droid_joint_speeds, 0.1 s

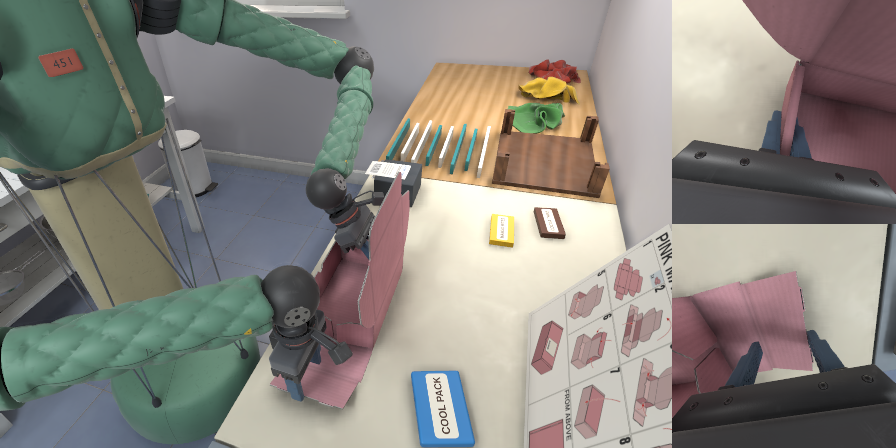R joints 60 35 -78 93 67 -84 42, 780 -113 38, -1 4 -100, 25 -97 -4, 64. L joints 52 49 -82 114 23 -79 88, 719 222 26, 54 16 -83, 26 -96 -2, 10. Torso joints 783. Base. Camera 1113 -410 699, -50 62 -61, 80 59 -6

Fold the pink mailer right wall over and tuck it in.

[0.10, -0.08, 0.01, 0.10, 0.05, -0.13, 0.16, 0.45, 0.01, 0.00, 0.00, 0.01, 0.01, -0.01, -0.01, 0.93, -0.009, 0.001, 0.001, 0.01]
